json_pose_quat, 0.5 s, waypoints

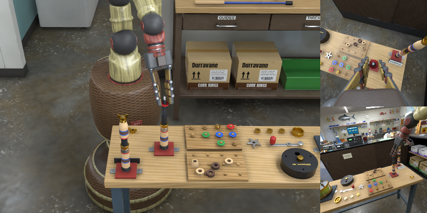R 598 -5 251, 45 0 -89, 0 -100 0, 30. Base. Camera 1798 -462 1153, -76 28 -59, 34 94 0
{"arm": {"position": [0.598, -0.005, 0.251], "rotation": [0.001, -0.973, 0.000, -0.231], "gripper": 0.030}, "base": [0.000, 0.000, 0.000]}

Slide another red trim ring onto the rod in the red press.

{"arm": {"position": [0.599, -0.004, 0.202], "rotation": [0.000, -0.974, -0.002, -0.228], "gripper": 0.021}}
